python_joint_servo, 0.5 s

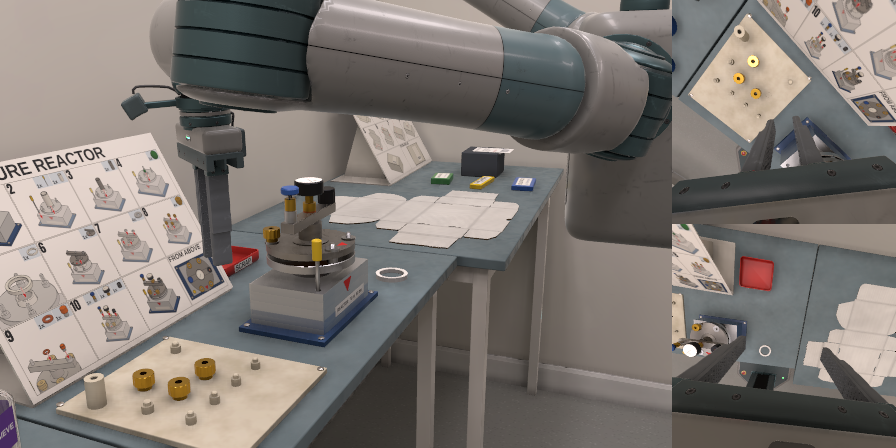R joints 122 25 -95 87 -62 100 -117, 591 -108 368, 0 0 -100, 0 -100 0, 128. L joints 109 59 -104 114 -80 88 -74, 535 334 149, -1 -1 -100, 79 -61 0, 30. Torso joints 630. Base. Camera 42 1028 414, 40 -88 -27, -91 -41 -2
right.servo_j([2.126, 0.434, -1.655, 1.519, -1.076, 1.746, -2.035])
right.gripper.move(0.128)
left.servo_j([1.897, 1.023, -1.820, 1.991, -1.393, 1.529, -1.286])
left.gripper.move(0.030)
torso.move(0.630)
base.move(0.000, 0.000, 0.000)

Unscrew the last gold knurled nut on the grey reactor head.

left.servo_j([1.879, 0.811, -1.704, 1.969, -1.312, 1.571, -2.380])
